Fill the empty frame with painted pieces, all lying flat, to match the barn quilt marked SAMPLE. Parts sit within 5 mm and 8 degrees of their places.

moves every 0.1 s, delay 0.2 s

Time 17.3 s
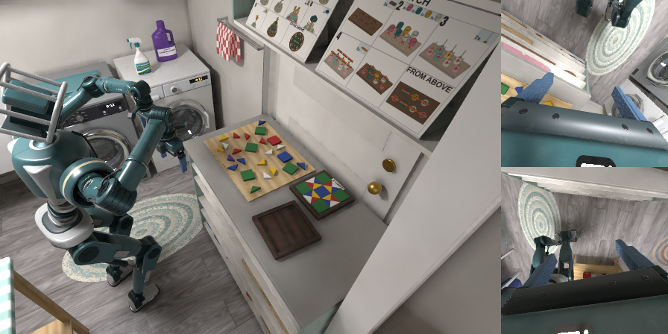C546 R428703446500600500576500434110e407666376 L388720513501600500425501566110e323681548

hold
B501500498
B502500494
B505500487
B507500480
B510500473
B512500466
B515500460
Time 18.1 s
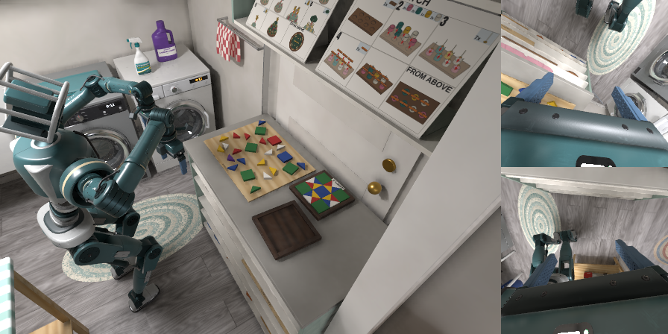C546 R429703444501600500573499432110e406666373 L392720512501600500427501568110e328681549

B517500454
B518500449
B520500443
B522500438
B524499434
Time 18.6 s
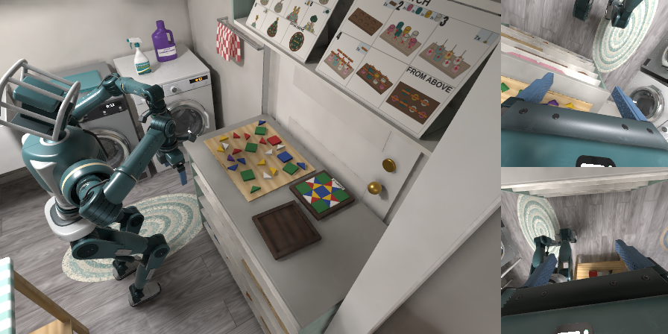C546 R432703431500600500562500422110e399666365 L406720504501600499438501579110e348681551

B526499430
B527499426
B528499422
B529499419
B530499417
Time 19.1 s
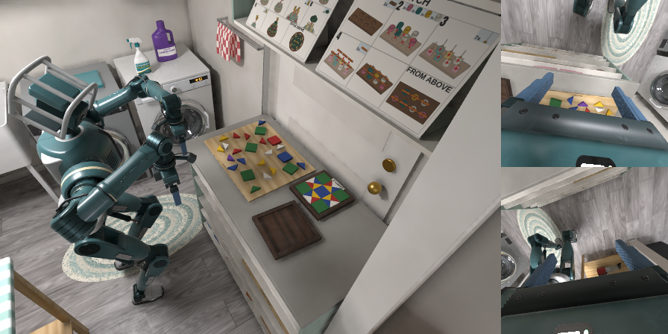C546 R433703410500600500541500409110e384666354 L426720487500600499460501591110e381681546

B531499415
B531499414
B531498413
B531498413
B532499413
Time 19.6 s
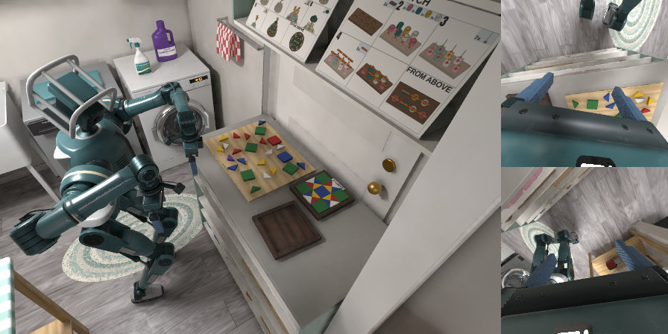C546 R427703384500600500511500401110e364666346 L444720460500600499489501599110e419681530

B531499413
B531499415
B530499417
B529499420
B528499423
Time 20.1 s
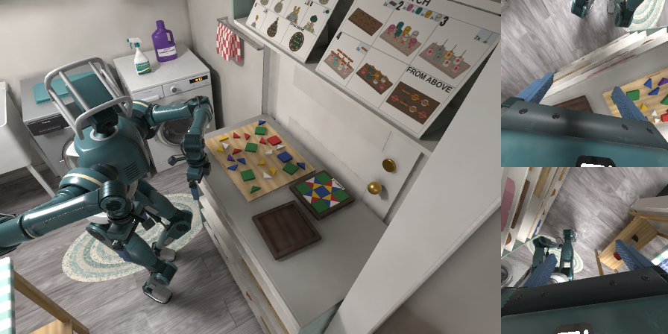C546 R413703361500600500479500402110e341666344 L452720427500600499521501598110e451681501

B527499426
B525499430
B524499434
B522499439
B520500444
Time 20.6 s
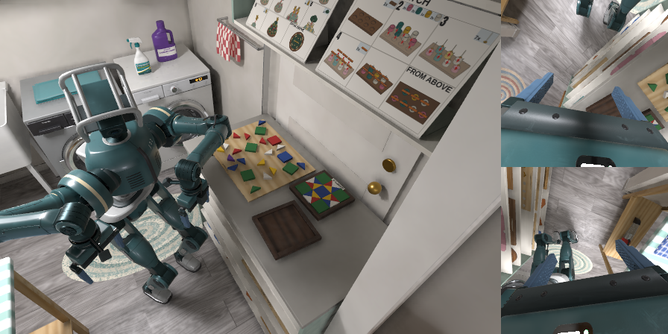C546 R395703345500600500453500412110e321666349 L452720398500600499547501588110e471681469

B518500449
B516500455
B514500461
B512500467
B510500474
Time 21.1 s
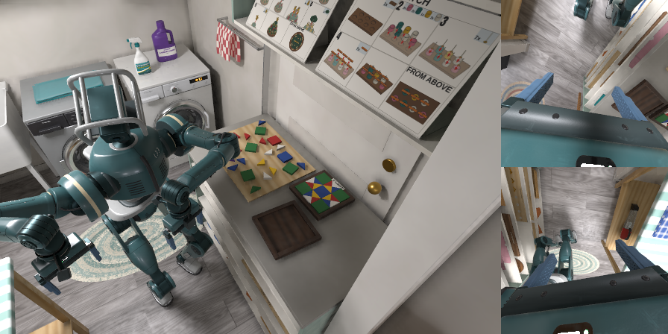C546 R379703337500600499436500423110e308666355 L446720377500600499564501577110e479681443

B507500481
B504500488
B502500494
hold
hold
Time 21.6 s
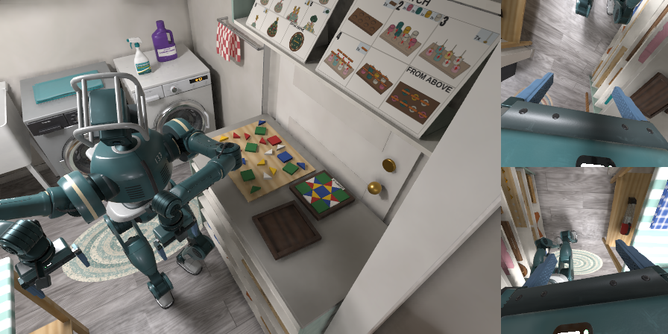C546 R372703334500600500430500429110e303666359 L442720369500600499571501571110e481681431

L507503507500497500495
L515507515500494500489
L525511524500491500500
L531514530500490500495
L534516536500489500500
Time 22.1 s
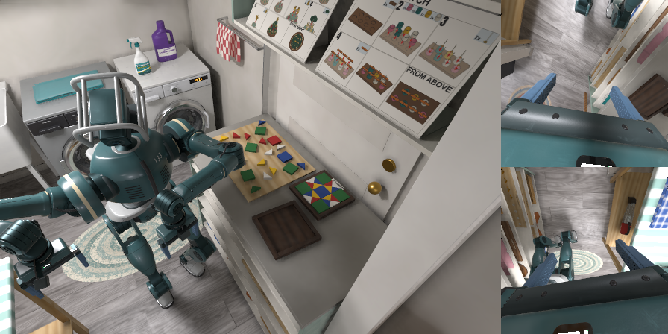C546 R372703334500600500429500429110e303666359 L444722371500600499568501574099e484682434

L535518539501489500494
L534518541501489500500
L532517542501489500500
L531516543501489500500
L530517544501489500500e516510550
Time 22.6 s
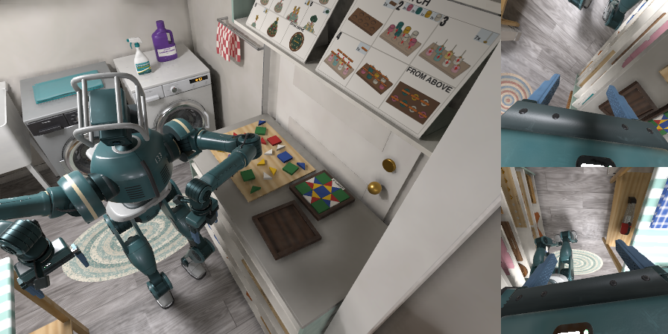C546 R372703334500600500429500429110e303666359 L462730390500600499552501585088e500688454

L528518545500489500500e512510553
L526517545500489500500e508510554
L524517547501490500500
L523517548501489500500
L521517548501489500500
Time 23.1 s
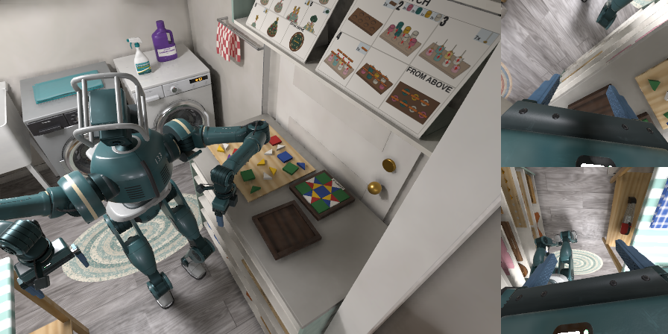C546 R372703334500600500429500429110e303666359 L477739413500600499534501594088e508694482

L519517549501489500500
L517517550501490500500
L515517550500489500500
L514517551500489500500
L512517551501489500500
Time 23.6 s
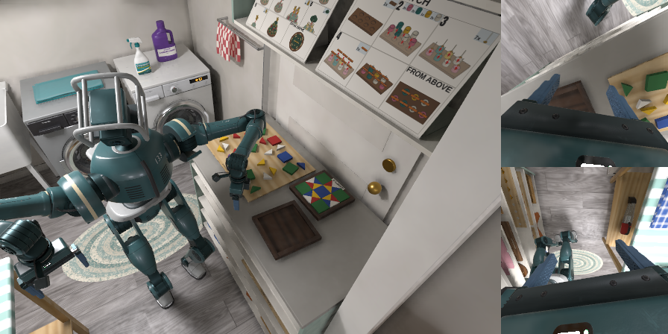C546 R372703334500600500429500429110e303666359 L488748439500600500515500599088e505701512

L510517552501489500500
L508517552500489500500
L506517552500489500500
Re500500500 L505517551501490500500e451505539
L503515547501490500500e454504531
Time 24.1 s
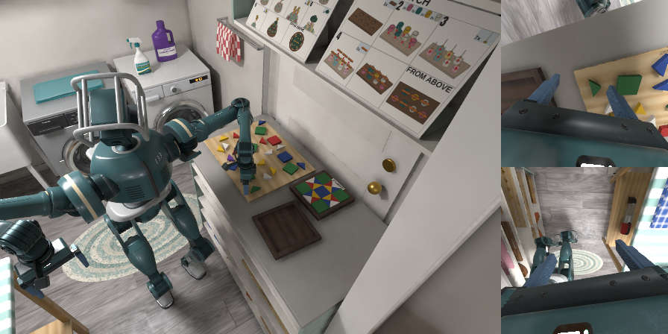C546 R372703334500600500429500429110e303666359 L495757466500600499494501600088e486706541

L502513541500489500500e457504524
L501510531501491500500
L501506519501493500500
L500503509501496500500
L500501503
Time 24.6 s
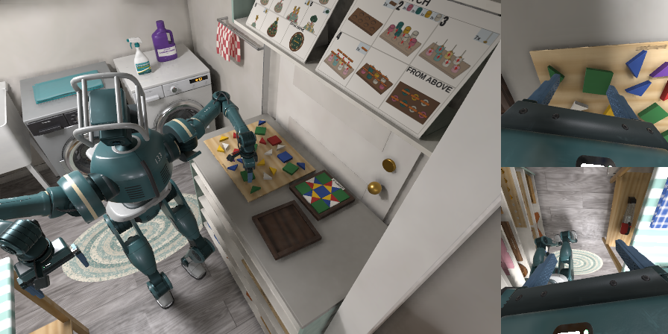C546 R372703334500600500429500429110e303666359 L496765489500600499476501597088e463708557

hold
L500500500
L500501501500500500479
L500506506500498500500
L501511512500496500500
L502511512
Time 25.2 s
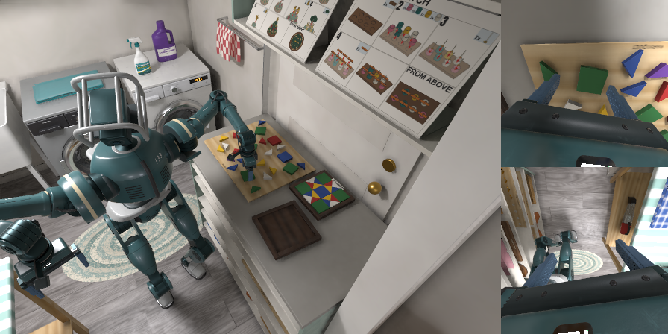C546 R372703334500600500429500429110e303666359 L496766492500600500473500596086e461707558

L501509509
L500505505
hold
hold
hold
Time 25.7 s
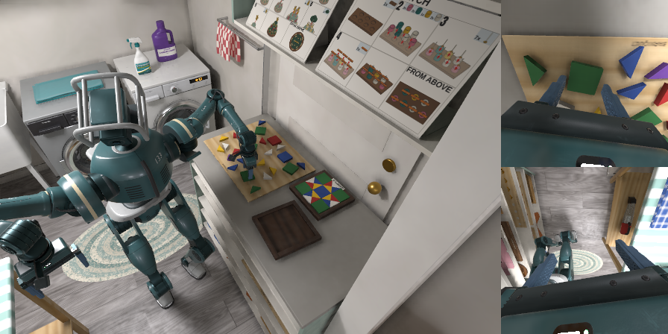C546 R372703334500600500429500429110e303666359 L497771496500600500469500595067e457707559

hold
L495501488499503500500
L490503477499507500500
L489502477500509500500
L492501484500508500500
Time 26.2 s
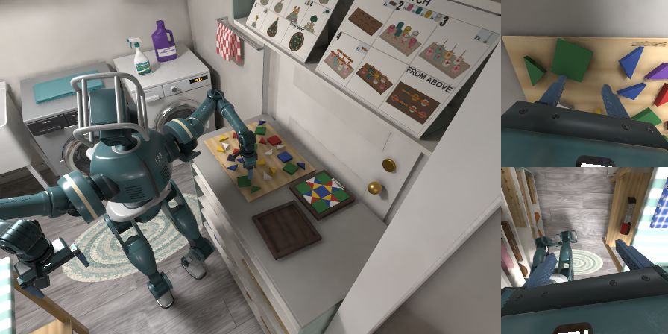C546 R372703334500600499429499429110e303666359 L496771495500600500471500596067e458706559

L496503492500505500500
L498506497
L500507500e500503498
L500507500
hold
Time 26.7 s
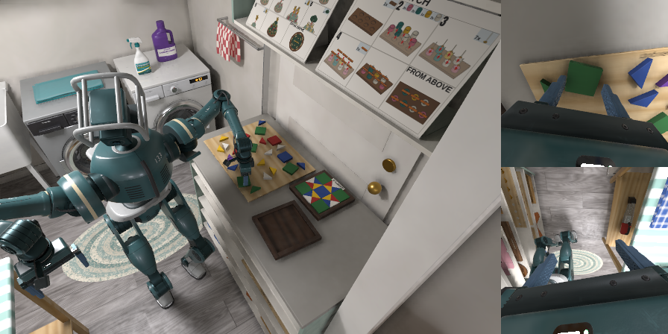C546 R372703334500600499429499429110e303666359 L492772487500600500482500598067e464706556

L500502500
hold
L500500500500500500490
hold
hold
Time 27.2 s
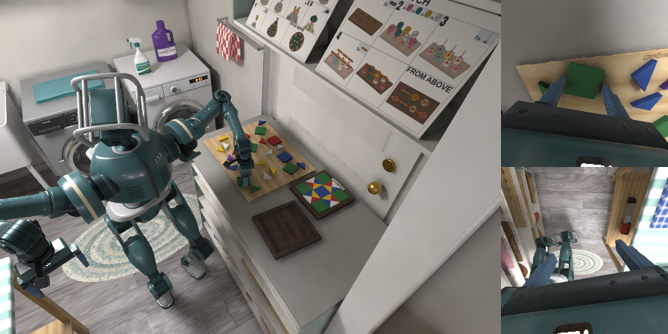C546 R372703334500600500429500429110e303666359 L493774487500600500481500598067e465707556

hold
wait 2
L500492500
L501484499
L507481492500499500500
L515484484500498500500
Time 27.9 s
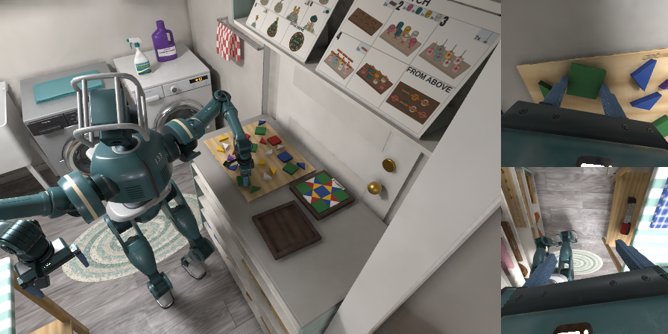C546 R372703334500600500429499429110e303666359 L493773487500600500481500598059e464707556

L524487474500497500500
L530490467500497500500
L534494462500496500500
L536498460500496500500
L537500459500496500500
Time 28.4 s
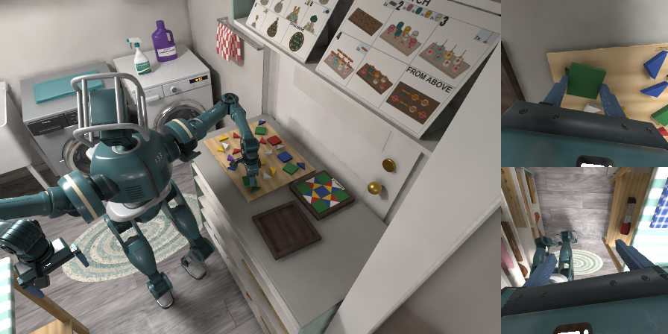C546 R372703334500600499429499429110e303666359 L502765477500600500478500598059e477707549

L537500459500496499500
Re499500500 L537500459500496499500e531496457
L537500459500497499500
L538499459500497499500
L537500459500496499500
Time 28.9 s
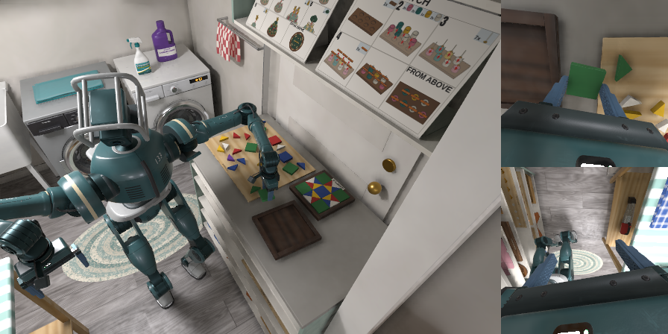C546 R372703334500600499429499429110e303666359 L521765456499600500471500596059e498706527

L537500459499496499500
L537501459499496499500
L538501460500497499500
L537501460500497499500
L534503463500496499500e503500446
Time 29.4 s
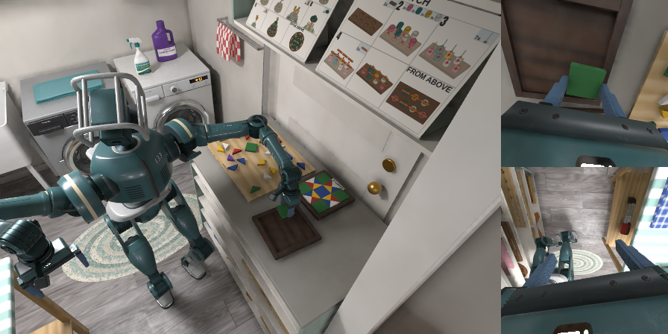C546 R372703334500600499429499429110e303666359 L540765434499600500464500593059e508706502

L529504469500496499500e498500450
L522504478500497499500
L515504486500498499500
L509502494
L504500498
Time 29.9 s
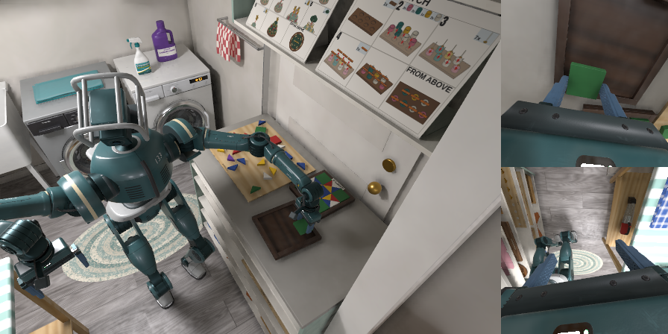C546 R372703334500600499429499429110e303666359 L555766416499600500458499591059e509706474

hold
hold
L500504500499500499500
L500508500499501498500
L500508501
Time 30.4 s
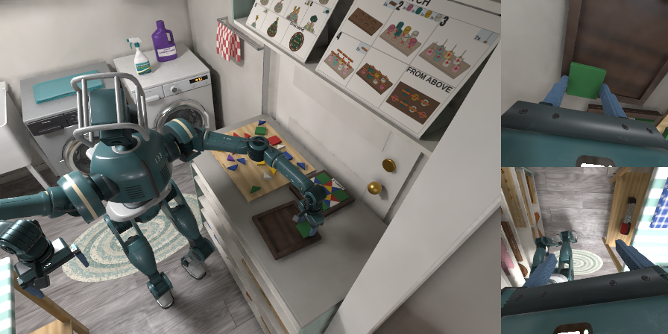C546 R372703334500600500429500429110e303666359 L558767414500600500457500590059e508707470

L500506500
L500507500
L500510500
L500509500
L500507500
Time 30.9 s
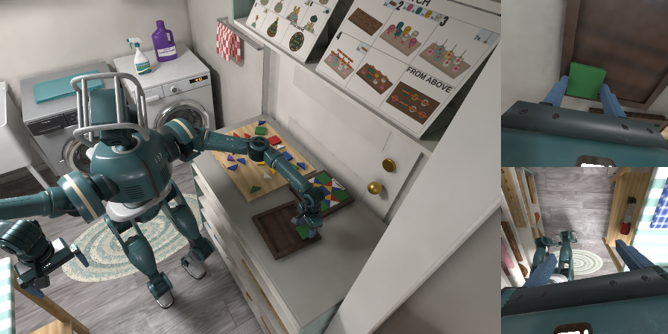C546 R372703334500600500429500429110e303666359 L557771414501600499458501591059e508708471

L501504499
L503502499
hold
hold
hold
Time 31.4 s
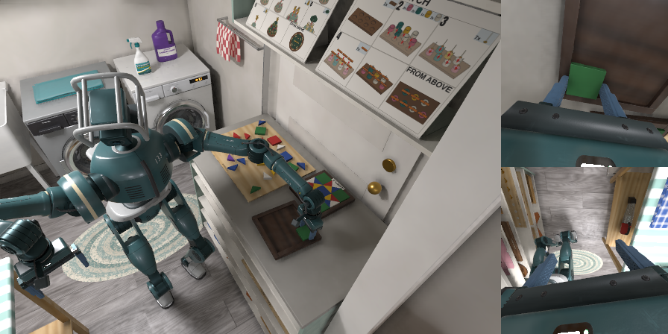C546 R372703334500600499429500429110e303666359 L558774414501600499458501591059e508710470

L501500499500500500504
hold
L500500500
hold
hold
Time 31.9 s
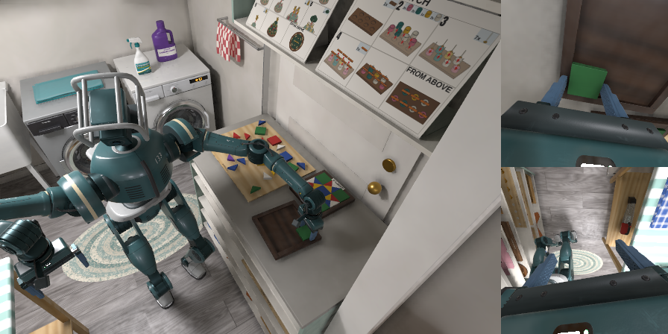C546 R372703334500600500429500429110e303666359 L558774414501600499458501591063e508710469

hold
L500495500
L500490502
L499487510500498500500
L498487520500497500503
L498488533500495500500
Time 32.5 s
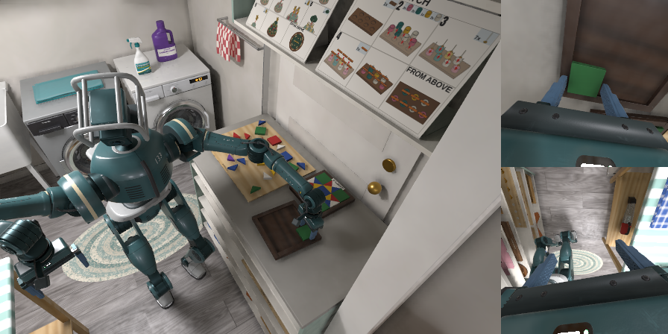C546 R372703334500600500429500429110e303666359 L558772414501600499458501591063e508709470

L497490543500494500500
L496494549500494501500
L495498551500494501500
L495500552500494501500
L496500553500494501500
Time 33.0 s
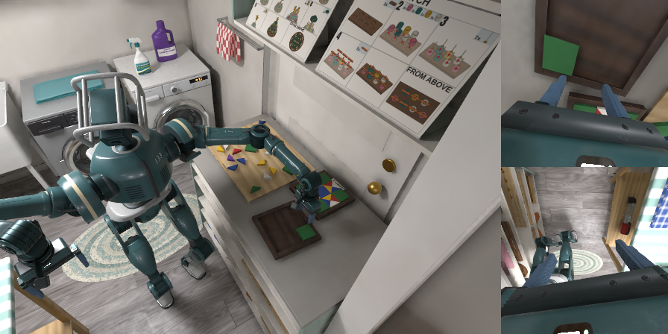C546 R372703334500600500429500429110e303666359 L557766432502600499450501587066e509706491

L496500553500494501500
L496500553500494500500
L496500552500494500500
L496500552501494501500
L495501552501494501500
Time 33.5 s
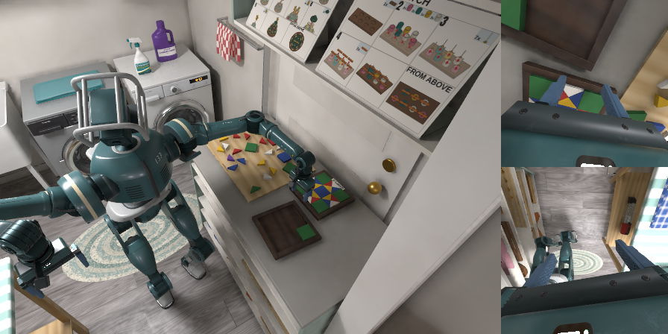C546 R372703334500600500429500429110e303666359 L555766460501600499441501581066e503706516

L495501553500494501500
L496502553500494500500
L496503551500494500500
L496506546500494501500
L497509540500495501500
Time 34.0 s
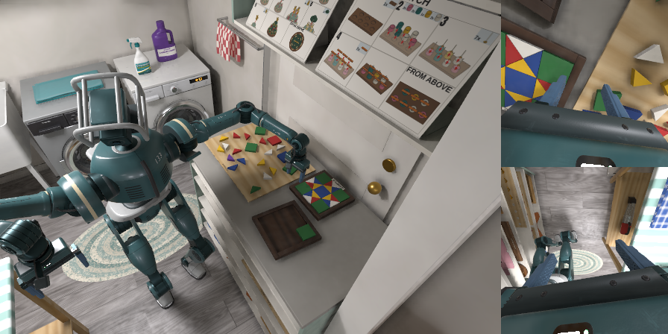C546 R372703334500600500429500429110e303666359 L553766488501600500432501574066e493706534

L498510530501495500500
L498507520501496500500
L499504510
hold
hold
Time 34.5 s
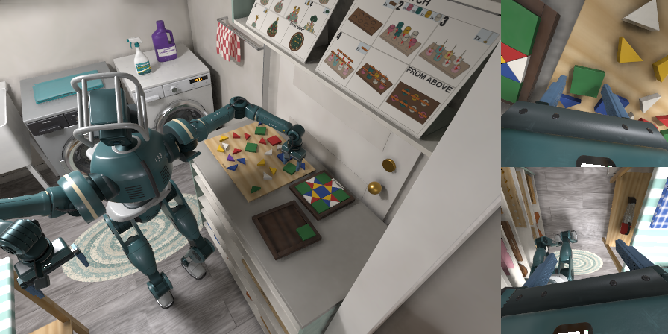C546 R372703334500600500429500429110e303666359 L551770506500600500426500567066e485706542

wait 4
L500500499
hold
hold
hold
L500503501
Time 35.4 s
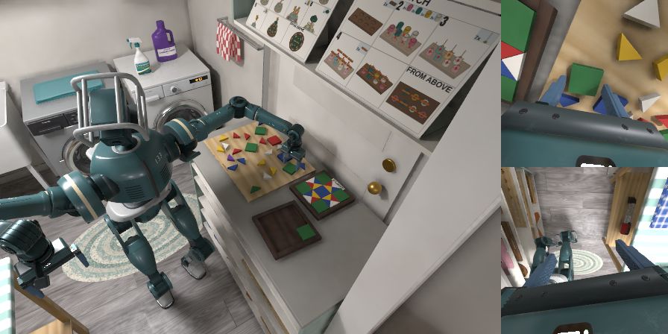C546 R372703334500600500429500429110e303666359 L551771507500600500426500567066e485706542

L500506501500499500500
L500509501
L501509500
L500506500
hold
hold
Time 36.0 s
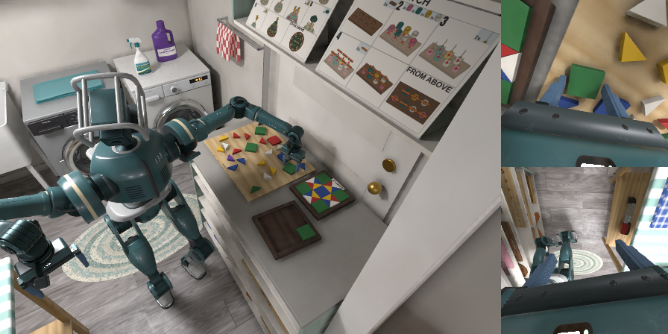C546 R372703334500600499429500429110e303666359 L551774507500600500425500566066e486706542

L500500501500500500491
hold
L500500500
hold
hold
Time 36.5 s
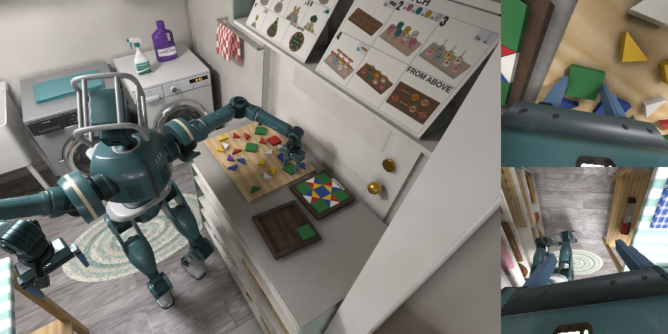C546 R372703334500600500429500429110e303666359 L551774507500600500425500566060e485706542

hold
L500492500
L500484498
L499482491500502500500
L499485481500505500500
L498487469500506500500
L496489460500507500500
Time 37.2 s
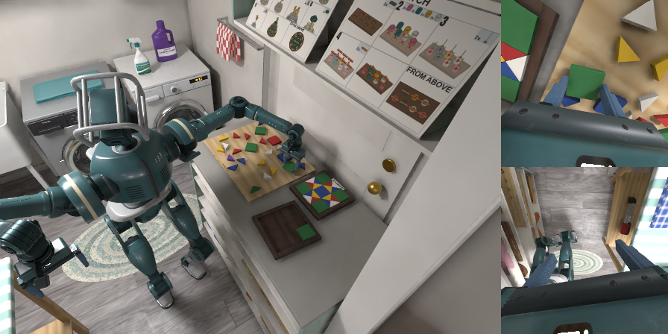C546 R372703334500600499429500429110e303666359 L551769505500600500427500568060e485706542

L496493453500508500500
L495497451500508501500
L495500450500508501500
Re500500500 L495500450499508500500e518497475
L495500451499507500500
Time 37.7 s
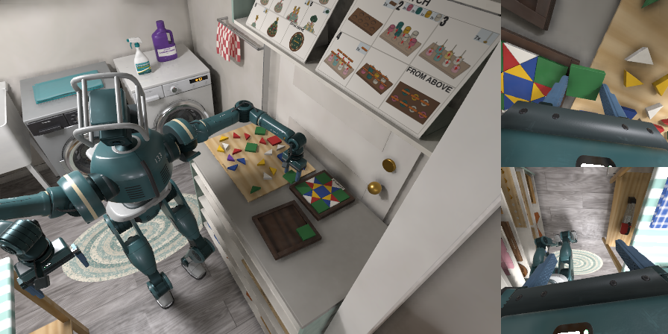C546 R372703334500600499429499429110e303666359 L549765482500600500436500577060e492706534

L496499451500507499500
L495503451500508500500
L495504451500508500500
L496506456500507500500
L497508462500507500500
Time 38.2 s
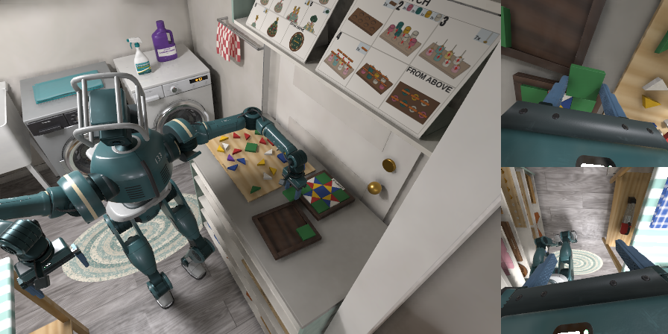C546 R372703334500600499429499429110e303666359 L546765456500600500448500585060e502706519

L497508472499507500500
L498506481499505500500
L499503491
L500501497500501500500
L500500500
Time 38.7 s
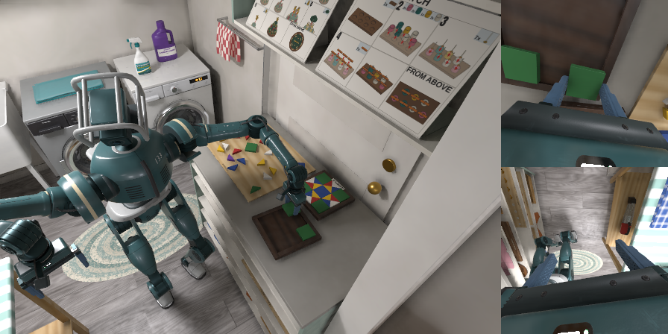C546 R372703334500600499429499429110e303666359 L545769440500600500457500590060e507707506

hold
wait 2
L500501500500500499500
L499502501
L499506501
L500509500
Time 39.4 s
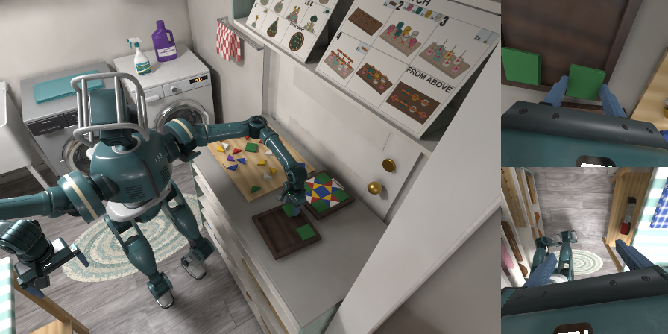C546 R372703334500600500429500429110e303666359 L545769440500600500458500591060e507707505

L500509500
L500507500
L501504502
L501502503
L501500503
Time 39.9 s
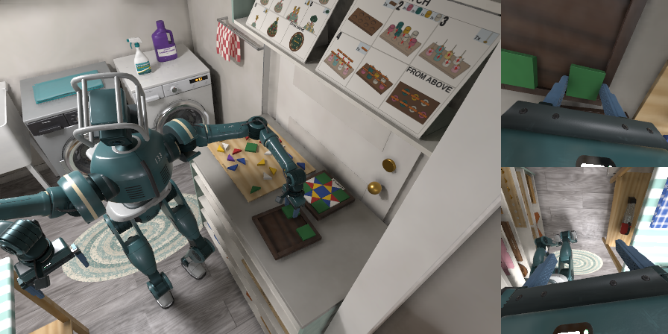C546 R372703334500600500429500429110e303666359 L544773440500600500458500591060e507708505

hold
hold
L500500500500500500504
hold
hold
L500500500
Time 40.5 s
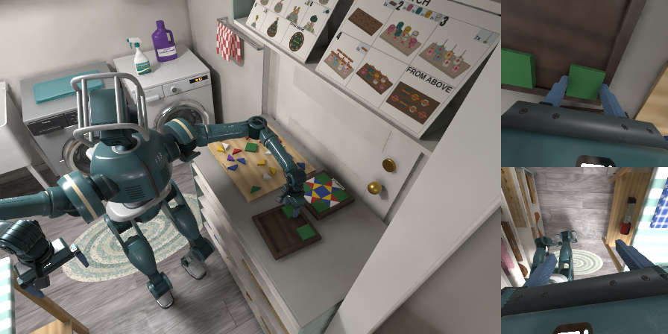C546 R372703334500600500429500429110e303666359 L545773441500600500458501591060e507708506

hold
hold
L500500500
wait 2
L500495500
L499490502500499500500
L496487510500496500500
L492487520500493500500
L487488533500490500500
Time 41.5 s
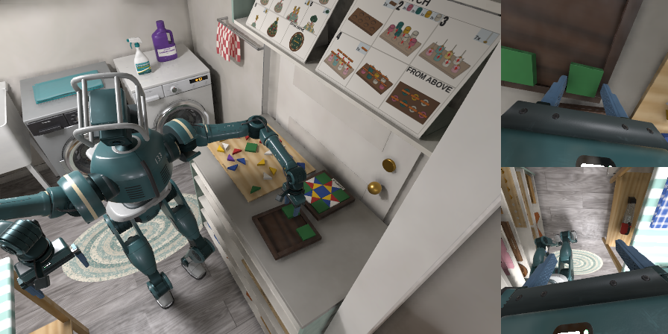C546 R372703334500600500429500429110e303666359 L544771442500600500457500590064e507708506

L482490544500488500503
L480494550500488500500
L479498552500488500500
L478501553500488501500
L478501554500488501500
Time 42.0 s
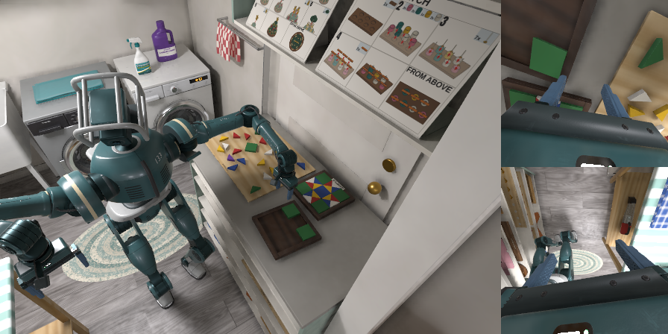C546 R372703334500600500429500429110e303666359 L536766463501600500440501580067e499706525

L478500554500488501500
Re500500500 L478500553500488501500e458503537
L478500553500488501500e455506533
L478500553501488500500
L478500553501488500500
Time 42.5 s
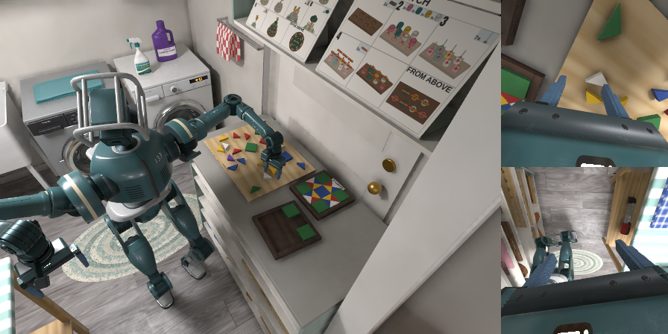C546 R372703334500600500429500429110e303666359 L525766491501600499424501565067e479706548

L478500553500488500500
L478501553500487501500e451502517
L478500553500487501500e454503512
L479501553501488501500e453502510
L479503553501488500500e456501506
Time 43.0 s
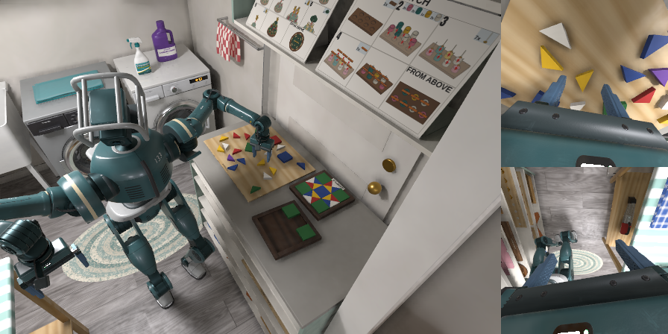C546 R372703334500600500429500429110e303666359 L513766519501600499411501546067e453707561

L481506548500488500500e463500503
L483509541500488500500e470499501
L487510530501490501500e481500500
L492508520501492501500e487503500
L497504510e494502500
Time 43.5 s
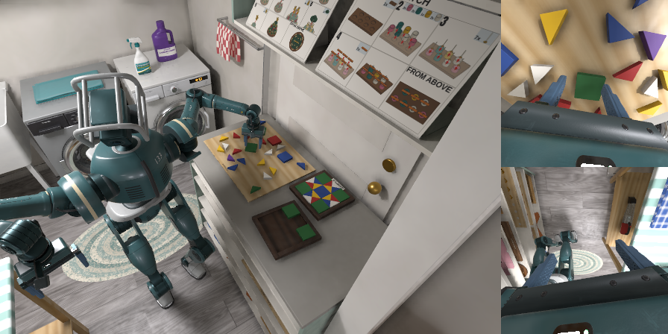C546 R372703334500600500429500429110e303666359 L503769544501600500403501526067e431708563

hold
L500500500500500500500
L500500499
hold
L500503500
L500507501
L500509501
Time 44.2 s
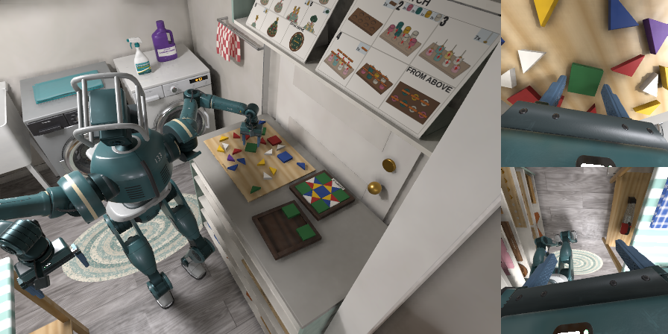C546 R372703334500600500429500429110e303666359 L502770548500600500402500521067e428709563

L500509501
L500506500
hold
L500500500
L500500500500500500491
